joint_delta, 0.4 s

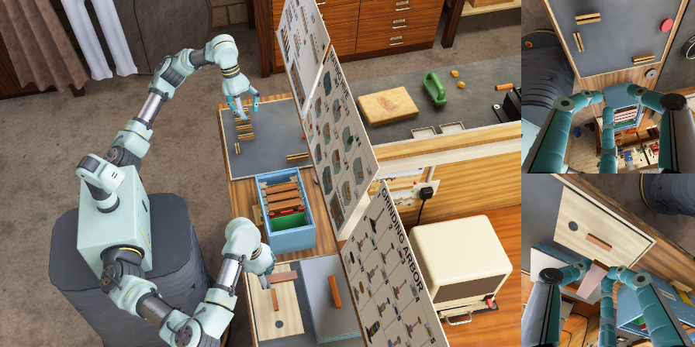R joints 124 52 -97 113 -112 117 112, 449 -259 143, 19 -1 -98, 0 100 -1, 16, tips 0 -35 149, 7 1 145, -6 1 146. L joints 117 55 -79 88 -111 131 18, 478 298 230, 15 -34 -93, 93 38 1, 34, tips 0 40 146, 15 -9 146, -15 -9 147. Torso joints 233. Base. Camera 414 -936 1527, 5 60 -80, 98 -16 -7

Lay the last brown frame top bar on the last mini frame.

R498308530376555516562485t500511498i494492495m506492495 L498501501502501499501499t500501500i500500500m500500500 T501 B500500500
